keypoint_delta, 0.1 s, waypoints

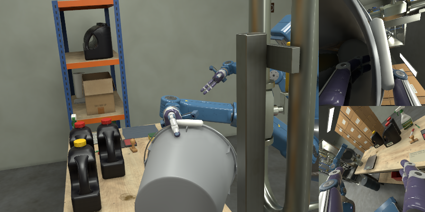R 268 408 1908, -61 26 -75, -46 66 60, 126, tips 0 -75 146, 12 74 147, -12 74 147. L 30 335 899, 6 8 -99, -25 -96 -10, 0, tips 0 8 144, 12 -10 146, -12 -8 145. Camera 761, -2 26 96, 100 7 0

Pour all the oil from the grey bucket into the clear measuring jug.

R501501501500499501500499501t500500500i500500500m500500500 L503499504500497500500497499t500473483i500524487m500521490
